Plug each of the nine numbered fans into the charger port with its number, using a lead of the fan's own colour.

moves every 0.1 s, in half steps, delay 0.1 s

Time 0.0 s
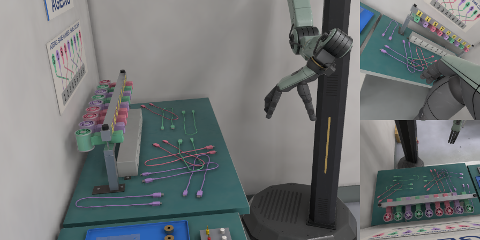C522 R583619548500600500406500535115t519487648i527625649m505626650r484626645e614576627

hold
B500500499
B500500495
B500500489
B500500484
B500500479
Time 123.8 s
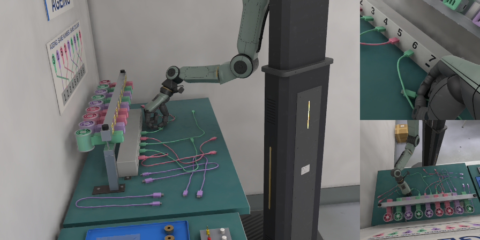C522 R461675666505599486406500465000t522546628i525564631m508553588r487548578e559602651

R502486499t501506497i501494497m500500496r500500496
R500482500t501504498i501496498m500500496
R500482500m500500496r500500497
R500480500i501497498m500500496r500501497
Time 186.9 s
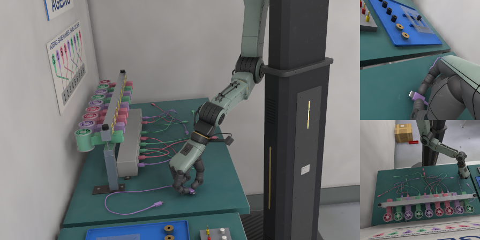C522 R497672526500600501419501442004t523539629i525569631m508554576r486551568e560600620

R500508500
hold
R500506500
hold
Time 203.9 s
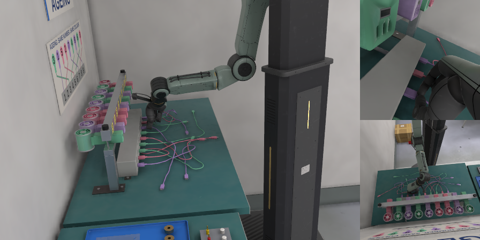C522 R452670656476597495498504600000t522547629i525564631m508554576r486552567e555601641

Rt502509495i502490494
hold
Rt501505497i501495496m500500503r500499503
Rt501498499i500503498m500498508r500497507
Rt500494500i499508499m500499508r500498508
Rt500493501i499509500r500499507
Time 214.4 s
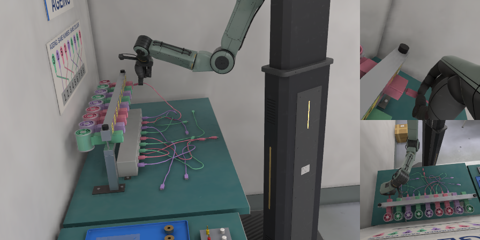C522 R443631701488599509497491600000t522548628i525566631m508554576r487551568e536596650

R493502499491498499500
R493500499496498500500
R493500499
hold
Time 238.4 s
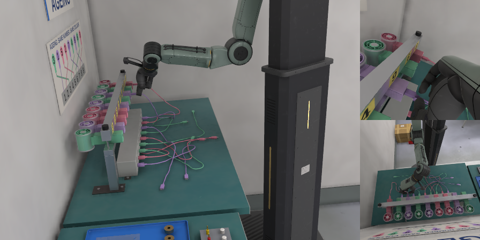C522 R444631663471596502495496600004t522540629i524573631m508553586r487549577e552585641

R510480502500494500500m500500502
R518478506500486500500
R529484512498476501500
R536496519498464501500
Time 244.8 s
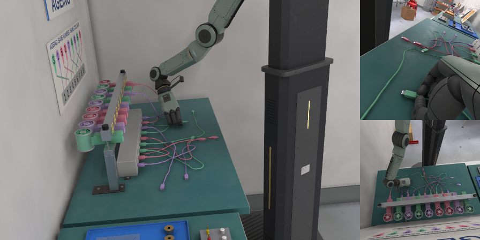C522 R487675675526597503510500400000t522545628i525565630m508552588r487549578e526572670

R500486500t501503499i501497499m500500496r500500497
R500482500m500500496r500500497
R500480500m500500496r500500497
R500480500t500503499i500497499m500500496r500501497
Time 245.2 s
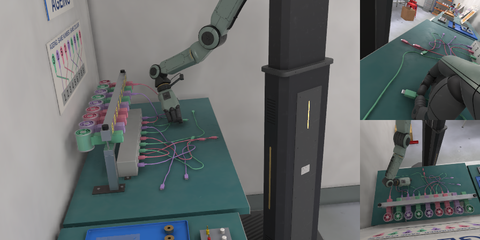C522 R487672674526597503510500400000t523546628i526564630m508552583r487549574e529574668

R500484500r500501497
Rm500501497
Rr500501498
hold
hold
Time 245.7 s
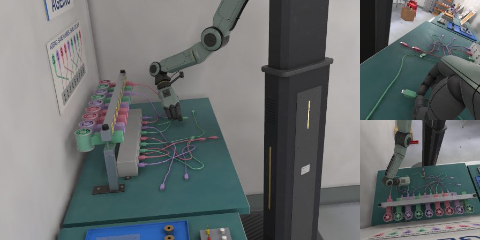C522 R487670674526597503510500400000t522546628i525564630m508553578r487550570e531575667

R500478500500506500500
R501456502501516497500
R503440501501528497500
R503432501500540496500t501505498i501496498m500500499r500501499
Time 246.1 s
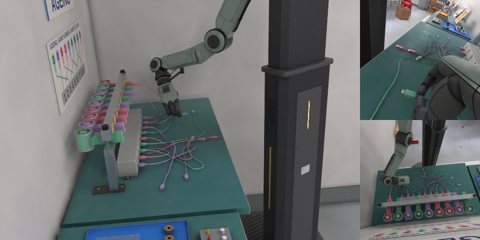C522 R487663675527596501501501400000t522546628i525564630m508553578r487551569e535577666

R503422503500548496500i501495498
R502416504500552494500t501507497i501494497m500501498r500501498
R500414504498558494500i501493497
R500412504498562494500
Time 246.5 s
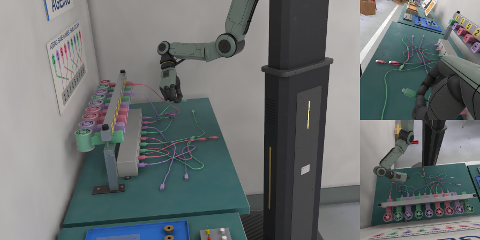C522 R488646675528596491465502406000t522546628i525564630m508554576r487552568e546582662

R498414505497564493500t501504498i501496498m500500501r500499501
R495418504495566493500m500499503r500499503
R492426506496566495500m500499504r500498504
R490434507496566495500
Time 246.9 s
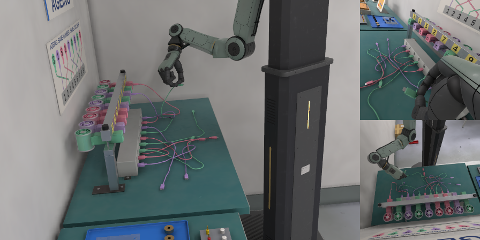C522 R486627675524594477425502434000t523546628i525564631m508554578r487551569e556585658

R490444507494564496500
R488452507494564496500t501506498i501495497
R485462506494566496500t501506497i501494497m500500499r500501499
R483470507495566498500
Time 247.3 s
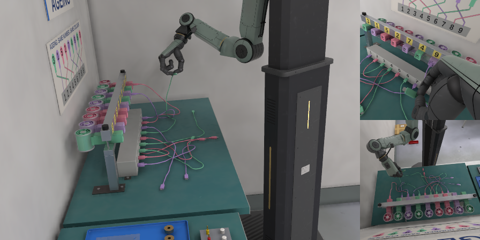C522 R483615676512593464403503477000t523546628i525564631m508553580r487550571e564587653

R480480509494564500500t501508496i501493496m500500498r500501498
R479488507494564500500
R477498507496564500500i501492495m500501498r500501498
R474506506496564502500
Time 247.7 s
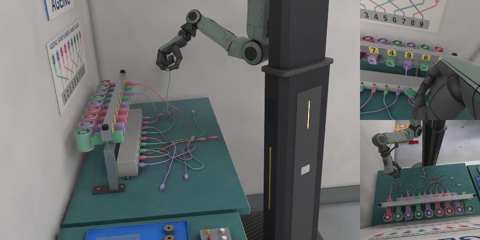C522 R478611678493591458403505526000t522546628i525564631m508553578r487551569e572587645

R473516507496564502500
R473522507496560502500
R472526505497556503500
R474532505497552503500
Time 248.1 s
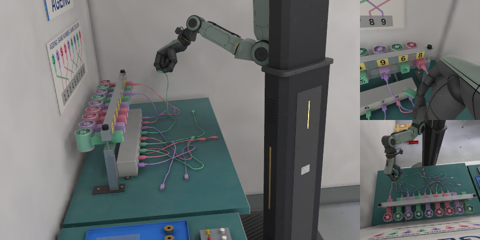C522 R471614680474589462425506566000t522546628i525564631m508554577r487552568e580587639

R474534505497550503500
R473538503499548503500
R471540503499546503500
R471542503500544504500
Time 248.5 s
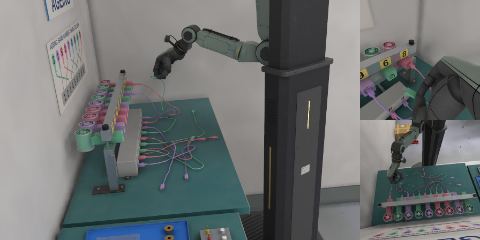C522 R465622681460588473454507589000t522546628i525564631m508554577r487552568e583587639

R469542504500544504500
R467544503499544503500
R460540502499542503500
R456534499499538503500
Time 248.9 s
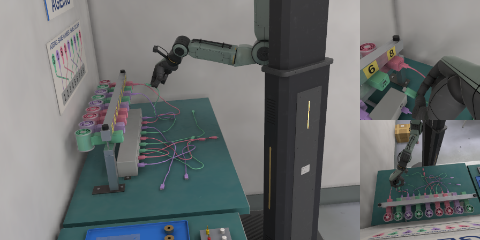C522 R457631682451586487486507599000t522546628i525564631m508554577r487552568e579587642

R456522499499528503500
R462512498501516502500
R475504497
Rt501506497i501494497m500500499r500500499
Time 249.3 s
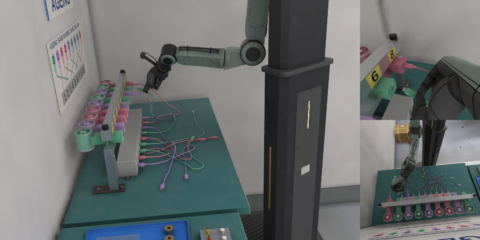C522 R448636682448585496503507600000t522546628i525564631m508554577r487552568e567587644

Rt501504498i501496498
hold
Rm500499501r500500501
R498498501497498493500
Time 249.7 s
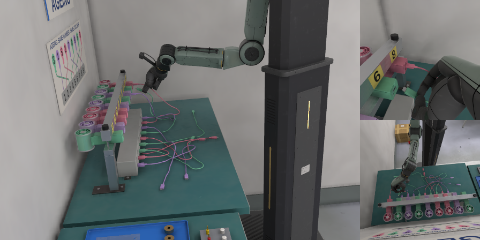C522 R447635682448585496503507600000t523546629i525564631m508554576r487552568e566587644

R496494502495496478500
R494490502494494470500
R494490502491494469500
R494490502491494469500t500505498i501495497
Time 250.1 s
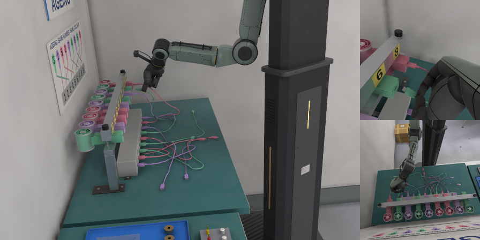C522 R447634682462592491501510599000t523546629i525564631m508553577r487552569e559586645

R494490502493494468500t500506497i501494497m500501499r500500499
R494488500493494468500t501507497i501494496
R494488500491494469500t501508496i501493496
R494492500494494476500t501509496i501492495
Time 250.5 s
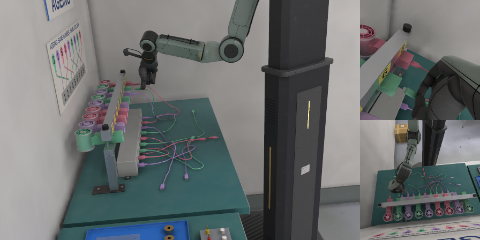C522 R447632682485598484500516599000t522546629i525564631m508554576r487552568e546584648

R496496502t501507496i502493496
Ri501494497
Rt501504498i501496498
Rt500504498
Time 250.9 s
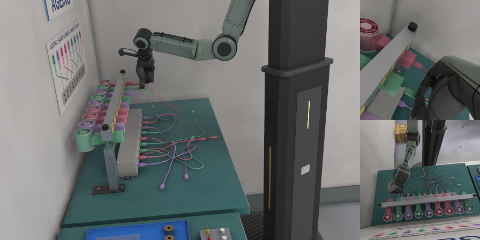C522 R447632682493598483499517598000t523546629i525564631m508554576r487552568e540582649

Rm500500501r500500501
R498500501499500498500
R494500500496500495500
R491500499495498493500
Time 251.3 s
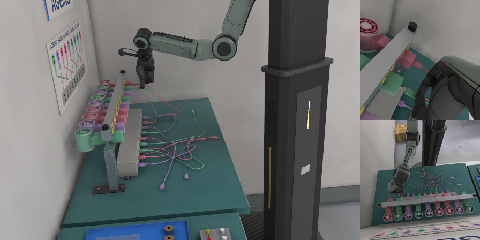C522 R447632682494598482499518598000t522546629i525564631m508554577r487552568e540581649

R489500500
R489500500
R488500498
R488498498
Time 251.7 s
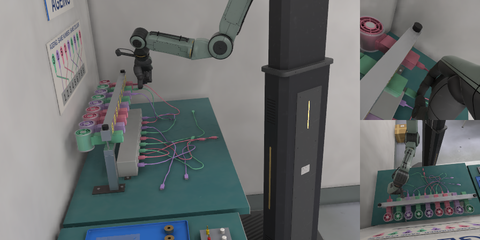C522 R445632682496598480499520598000t522546629i525564631m508554577r487552569e536580650

R486498497505500502500r500499500
R481498495510500502500t502505498i501494497
R477498492512500502500t502506497m500500499r500500499
R473498492514498503500t502507497i502493496
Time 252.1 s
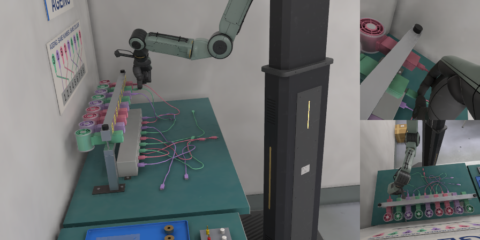C522 R444632682496599485500515599000t521546629i525564632m508554577r487551569e535580649

R474498494512498503500t502508496i502491495
Ri502490494
R481496497496498502500
R487496501489498500500
